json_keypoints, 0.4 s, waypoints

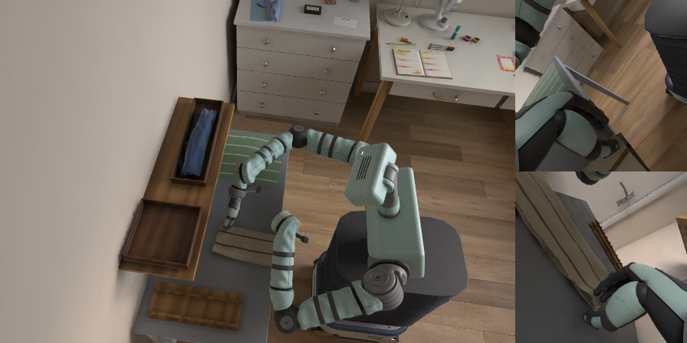R 653 6 822, 26 19 -95, 9 97 22, 25, tips 13 21 105, 17 58 106, 3 58 105. L 449 22 823, 10 19 -98, 8 98 19, 24, tips 13 -21 104, 18 -58 105, 3 -58 106. Base. Camera 522 623 2111, 3 -55 -83, -99 -11 4
{"right": {"points": [622.5, -17.0, 935.2, 651.4, -15.7, 816.6, 655.5, 27.6, 826.5], "thumb": [12.9, 20.6, 104.7], "index": [17.4, 57.8, 105.6], "middle": [3.4, 57.7, 105.5]}, "left": {"points": [437.9, -0.3, 940.6, 451.0, 43.8, 827.6, 447.5, 0.3, 819.0], "thumb": [12.7, -20.8, 104.3], "index": [18.0, -58.1, 105.5], "middle": [3.5, -57.6, 105.6]}, "base": [0.0, 0.0, 0.000]}

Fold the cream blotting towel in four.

{"right": {"points": [621.1, -26.9, 982.6, 649.9, -25.4, 864.1, 654.0, 17.4, 873.8], "thumb": [13.1, 20.1, 104.9], "index": [17.4, 58.2, 105.8], "middle": [3.4, 57.5, 105.4]}, "left": {"points": [437.7, -10.2, 987.2, 450.8, 33.6, 874.0, 447.4, -9.9, 865.5], "thumb": [12.3, -20.3, 104.7], "index": [18.2, -58.5, 106.0], "middle": [3.5, -57.5, 105.6]}, "base": [0.1, -0.1, 0.000]}
